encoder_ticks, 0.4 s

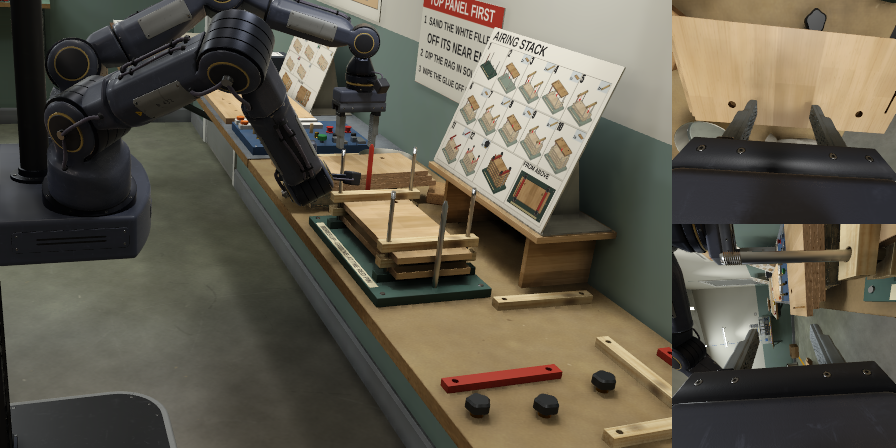R joints 43 48 28 110 56 50 -62, 461 -101 136, 23 96 -18, 1 -18 -98, 64. L joints -12 64 4 45 -23 77 -65, 645 76 127, 0 -2 -100, -100 -7 0, 66. Torso joints 510. Base. Camera -6 -1555 606, 33 87 -36, 94 -33 8
2534,2599,2364,3300,2683,2620,1346,64,1908,2781,2096,2557,1790,2921,1307,66,510,0,0,2048

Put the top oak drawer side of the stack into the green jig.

2537,2657,2348,3276,2672,2608,1312,64,1906,2817,2087,2563,1780,2881,1321,66,510,0,0,2048
